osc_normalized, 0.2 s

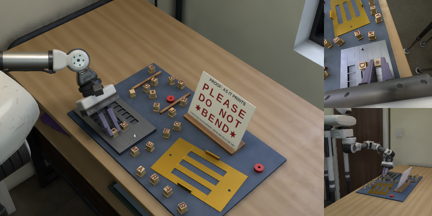R 579 -1 41, -15 -63 -76, -98 21 2, 16. Base. Camera -46 -636 1036, 56 41 -72, 59 -81 0

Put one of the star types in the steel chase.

[0.000, 0.000, 0.000, 0.000, 0.000, 0.000, 0.46, 0.000, 0.000, 0.000]
